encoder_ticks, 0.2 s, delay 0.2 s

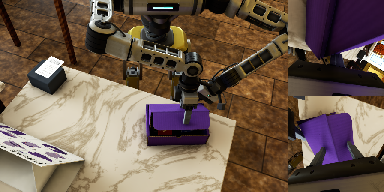R joints 102 0 -104 86 -88 76 -6, 438 75 170, 19 0 -98, 98 2 19, 70. L joints 73 66 -109 125 -87 26 49, 317 110 57, 6 -70 -71, 6 -71 70, 0. Torso joints 423. Base. Camera 984 -91 987, -61 2 -80, 1 100 2
3209,2049,863,3021,1047,2910,1978,70,2876,2795,804,3465,1057,2349,2600,0,423,0,0,2048

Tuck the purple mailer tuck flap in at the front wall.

3147,2035,869,2944,1115,2933,1901,69,2876,2795,804,3466,1056,2349,2602,0,423,0,0,2048
